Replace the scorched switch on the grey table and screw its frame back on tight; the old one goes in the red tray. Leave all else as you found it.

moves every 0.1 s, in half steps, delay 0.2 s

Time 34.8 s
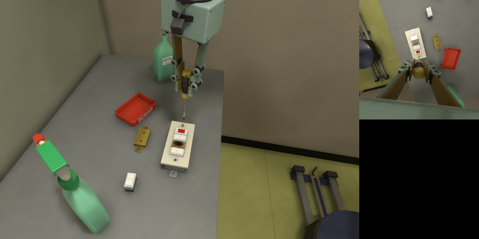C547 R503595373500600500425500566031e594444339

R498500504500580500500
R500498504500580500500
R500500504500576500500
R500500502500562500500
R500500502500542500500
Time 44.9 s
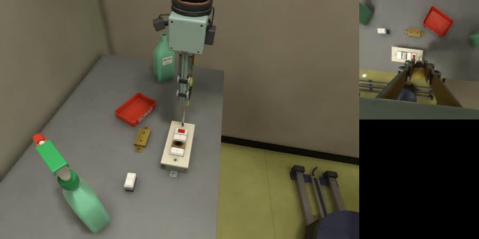C547 R503603374500600500517500599031e592449340

R500504496500430500500
R500504496502422500500
R502504496500418500500
R502504498500416500500
R502504498498416500500
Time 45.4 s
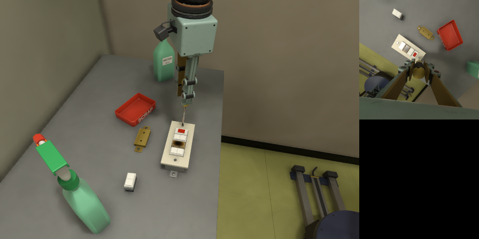C547 R503603373501600501455500589031e591448339

R502504498500418500500
R502504498500416500500
R502504498500416500500
R502504498500416500500
R502504500500418500500
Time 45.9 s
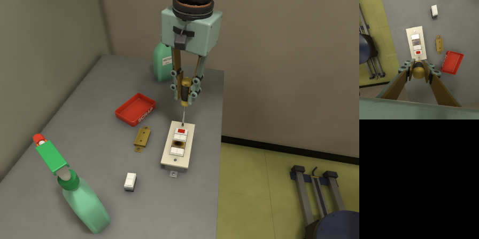C547 R504603373500600500405500531031e592448339

R504504500500418500500
R504504500500418500500
R504504500500416500500
R504504500500416500500
R502504502500418498500
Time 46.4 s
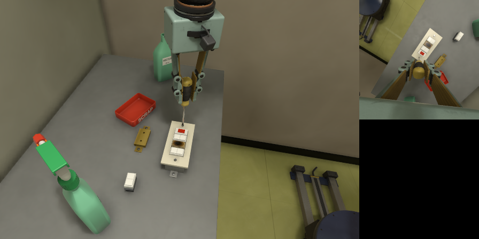C547 R504603373500600501410500456031e592447339

R502504502500418498500
R502504502500418500500
R502504504500418500500
R500504504500418498500
R500504504500416498500
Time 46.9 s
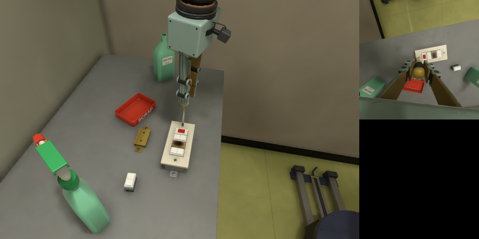C547 R505603373500600501466500406031e593447340

R502504502500416500500
R502504502500418500500
R500504502500418500500
R498504504500418498500
R498504504500418500500
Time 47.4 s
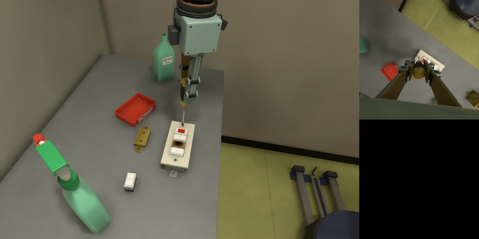C547 R505603374500600500543500410031e593447340

R498504502500418500500
R500504502502418500500
R498504502502420500500
R498504502500436500500
R500504502500454500500
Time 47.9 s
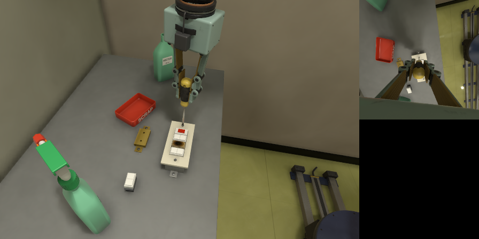C547 R504603375500600500593500464031e592448341

R500504500500474500500
hold
hold
hold
R502500500
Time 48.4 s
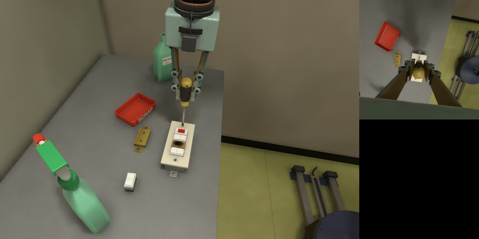C547 R504603375500600500599500486031e592448341

R502494500500502500500
R502488500500514500500
R502484500500530498500
R500486500500552498500
R502490500500568500500
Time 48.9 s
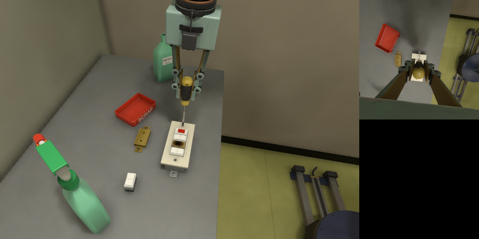C547 R504601375500600500597500475031e593446340

R502492498500576500500
R502492498500576500500
R502492498500576500500
R502492498500578500500
R502494496500578500500
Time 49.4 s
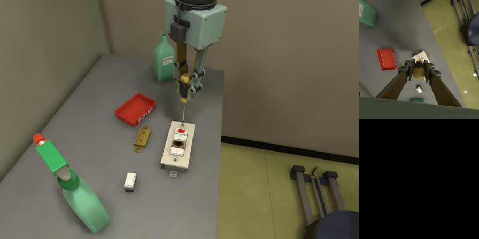C547 R505599375500600500558500419031e594445340

R502494496500578500500
R500494496500578500500
R500492498500578500500
R498494498500578500500
R498492496500578500500
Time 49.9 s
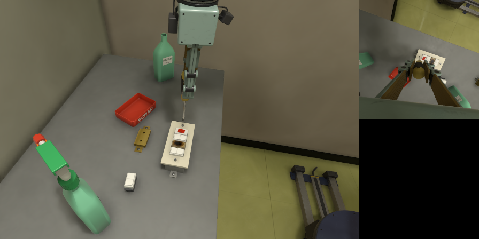C547 R505597374500600501488501401031e595443339

R498492496500578500500
R498494498500578500500
R498494498500578500500
R498496498498578500500
R498498498500578500500
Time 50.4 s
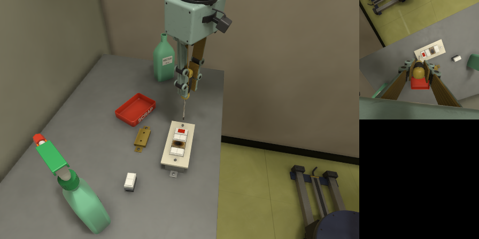C547 R505595373500600501424501436031e595443338

R498500500500578500500
R496500498500580500500
R496498500500580500500
R496500500500578500500
R498500502500578502500
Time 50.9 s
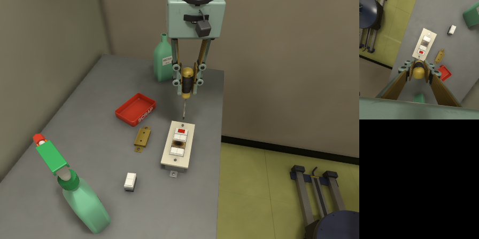C547 R504595373501600500400501505031e594443339

R498500502500578502500
R498498502500580500500
R496500502500580500500
R498500502500580500500
R498498502500578500500
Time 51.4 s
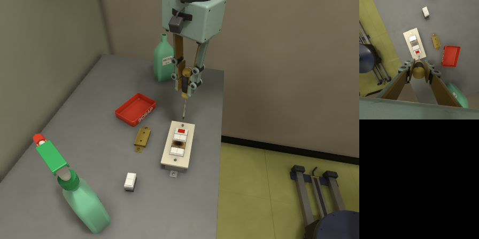C547 R503595373500600500430500572031e594444339

R498498502500578500500
R500500504500580500500
R500500504500576500500
R500500502500562500500
R500500502500544500500
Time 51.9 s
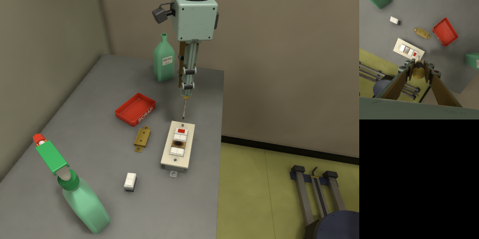C547 R503595374500600499497501600031e594444339

R500500500502522500500
R500500500502508500500
hold
hold
R500510500498500500500
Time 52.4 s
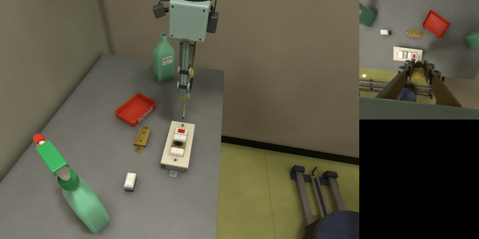C547 R503595374500600500519500598031e594444339

R500524498
R500534498
R502530500
R502522500
R500516500500492500500
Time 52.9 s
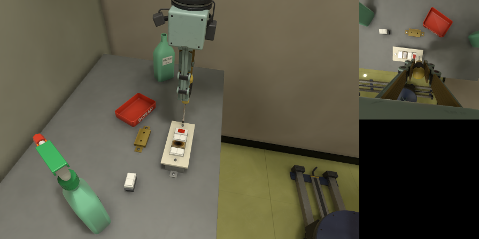C547 R503601374500600499519501598031e592448340

R500508498500470500500
R500504498500448500500
R500504496500432500500
R500504496500422500500
R500504496500418500500
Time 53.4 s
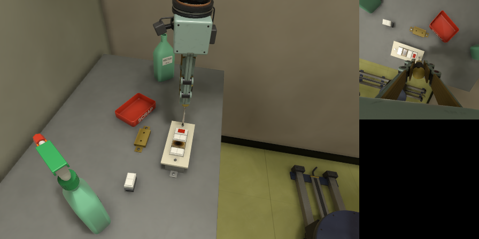C547 R503603373500600500484500599031e592448340

R502504498498416500500
R502504498498416500500
R502504498500416500500
R502504496500416500500
R502504498500416498500
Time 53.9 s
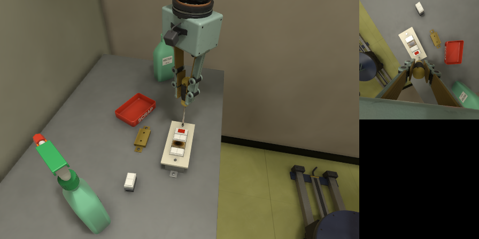C547 R503603373500600500419500559031e592448340

R504504498500418500500
R504504498500418500500
R504504500500416500500
R502504502498418498500
R502504502500418498500
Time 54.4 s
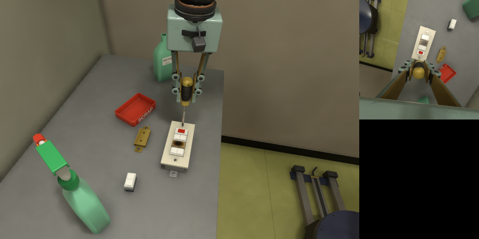C547 R504603373500600501401500485031e592447339

R502504500500418500500
R502504500500418500500
R502504502500416500500
R502504502500418498500
R502504502500418500500
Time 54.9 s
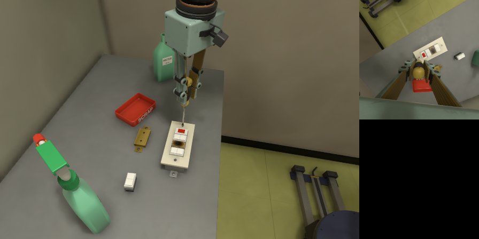C547 R505603373500600501440500420031e593447340

R502504502500418500500
R500504504500418498500
R500504504500418498500
R500504504500418500500
R500504502500418500500
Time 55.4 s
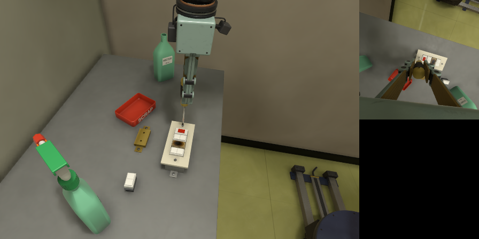C547 R505603374500600501513501401031e593447340

R498504502500418500500
R498504502502420500500
R498504502500418500500
R498504502500418500500
R496504502500420500500
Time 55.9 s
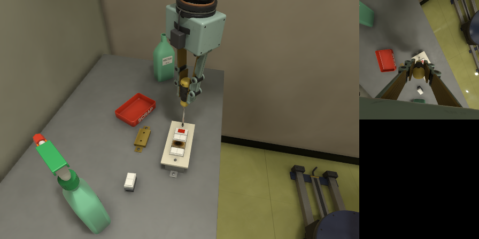C547 R505603375499600500578501438031e593447340

R498504502500436500500
R498504502500454500500
R500504500500474500500
hold
hold
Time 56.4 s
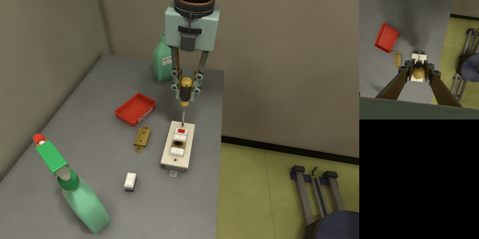C547 R504603375500600500599500485031e592448341

hold
R500498502
R500494500500504500500
R502488500500516500500
R502484500500530500500
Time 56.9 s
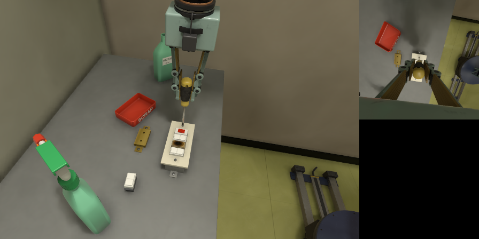C547 R504602375500600500599500485031e593447341

R502486500500552500500
R502490500500568500500
R502494498500576500500
R502492498500578500500
R502492498500578498500
